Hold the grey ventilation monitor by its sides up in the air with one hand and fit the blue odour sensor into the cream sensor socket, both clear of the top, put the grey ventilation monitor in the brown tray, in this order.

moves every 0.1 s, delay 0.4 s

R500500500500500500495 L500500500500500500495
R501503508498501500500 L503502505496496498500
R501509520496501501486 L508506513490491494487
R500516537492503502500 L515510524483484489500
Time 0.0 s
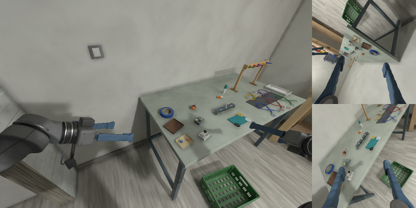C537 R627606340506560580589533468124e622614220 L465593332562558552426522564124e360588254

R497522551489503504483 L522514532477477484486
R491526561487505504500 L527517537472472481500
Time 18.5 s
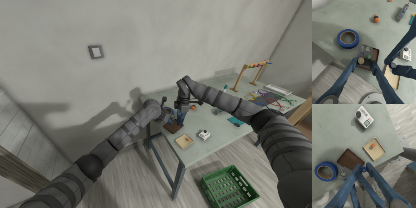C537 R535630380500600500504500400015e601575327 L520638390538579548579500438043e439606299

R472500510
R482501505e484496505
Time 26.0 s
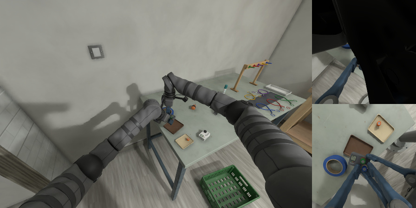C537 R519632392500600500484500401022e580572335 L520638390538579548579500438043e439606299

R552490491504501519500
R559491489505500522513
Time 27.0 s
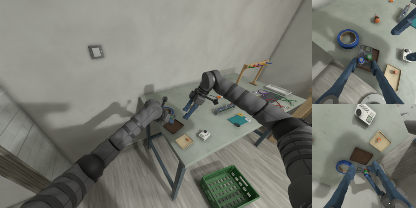C537 R548621387464593509482502402057e617576314 L521638391537579549581499441043e442606299

L501512500
R501500500500500501500 L500506500
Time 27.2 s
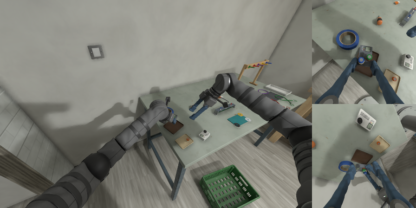C537 R556619386454588511482502402057e625577307 L525640393532579552586499448043e447605300

hold
hold
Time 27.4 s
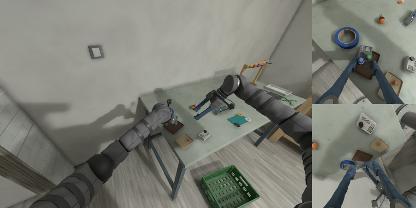C537 R561618385449585512482503402057e628577303 L527645393531579553587499451043e449606299

hold
hold
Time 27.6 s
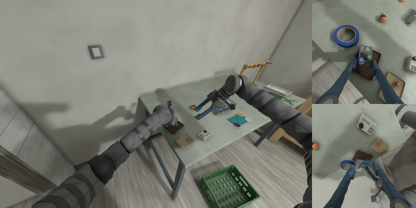C537 R562618385449585512482503402057e629577302 L527647393530579553587499451043e450606298

hold
L500506499502500499500
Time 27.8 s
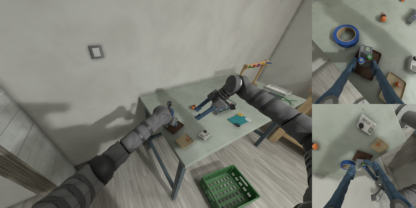C537 R562618385448585512482503402057e629577302 L527648393530579553587499451043e450606298

L500512499503500499500
L500516498504500498500
L500516498504500498500
L500513499
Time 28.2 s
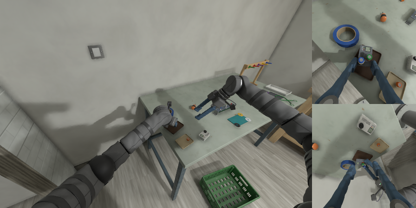C537 R562618385448585512482503402057e629577302 L527648393530579553587499451043e450606298

L500511499
hold
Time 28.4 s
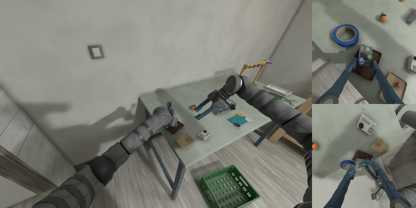C537 R562618385448585512482503402057e629577302 L527649393531578554587500451043e450608298

L500504500500500500510
hold
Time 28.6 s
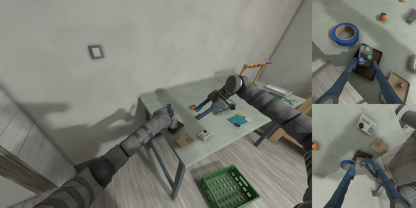C537 R562618385448585512482503402057e629577302 L527652393531577556587500451043e449609296

hold
hold
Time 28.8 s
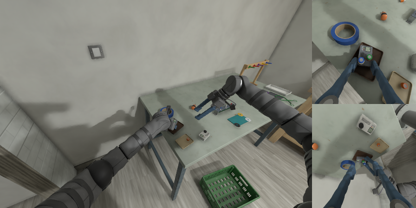C537 R562618385448585512482503402057e629577302 L527654393532576557587500451043e448611295

hold
hold
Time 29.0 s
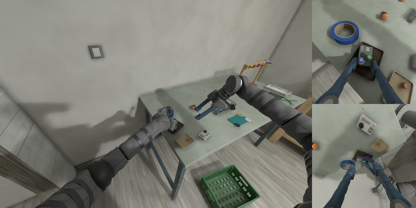C537 R562618385448585512482503402057e629577302 L527654393532576557587500451043e448611295

L500494500
L499487499500500500504
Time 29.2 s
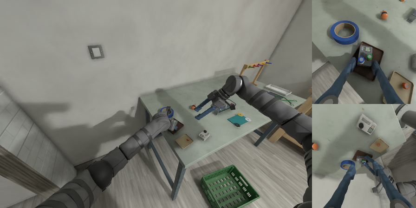C537 R562618385448585512482503402057e629577302 L527655393532576557587500451054e448611295

L498477498
L497469495500500500508
L496462493
L494457490500500500504
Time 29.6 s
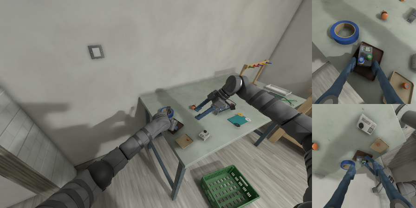C537 R562618385448585512482503402057e629577302 L527655393532576557587500451054e449611295

L492454487
L491452484500500500505
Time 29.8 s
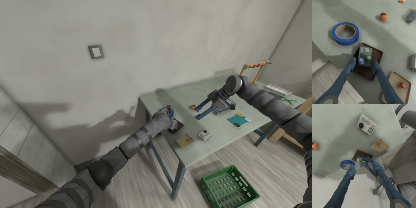C537 R562618385448585512482503402057e629577302 L527652393532576557587500451054e448610296

L490450482
L490453482e490493505
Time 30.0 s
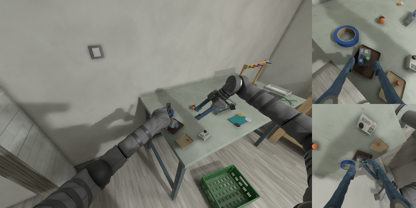C537 R562618385448585512482503402057e629577302 L526646391532576557587500451062e447610296

L492465487
L495480492
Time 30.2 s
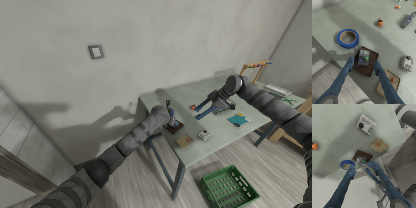C537 R562618385448585512482503402057e629577302 L525639390532576557587500451066e445610296

hold
hold
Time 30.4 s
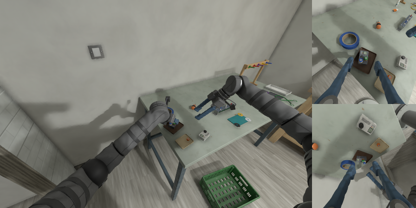C537 R562618385448585512482503402057e629577302 L524631387532576557587500451071e444609297

hold
hold
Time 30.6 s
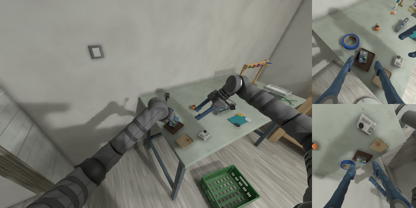C537 R562618385448585512482503402057e629577302 L522624384532575557587500451071e442608298

hold
hold
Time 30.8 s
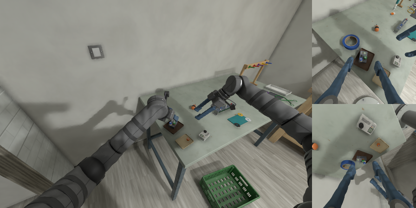C537 R562618385448585512482503402057e629577302 L522622383532576557587500451071e442608298

hold
hold
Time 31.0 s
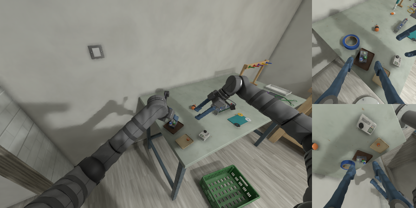C537 R562618385448585512482503402057e629577302 L522622383532576557587500451071e442608298

hold
hold
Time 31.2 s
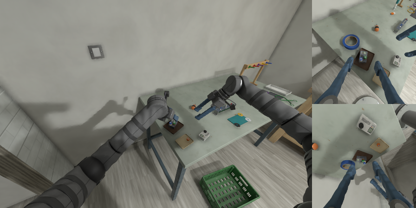C537 R562618385448585512482503402057e629577302 L522622383532576557587500451071e442608298

hold
hold
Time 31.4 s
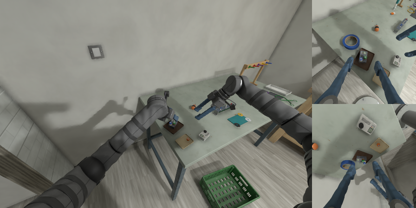C537 R562618385448585512482503402057e629577302 L522622383532576557587500451071e442608298

hold
hold
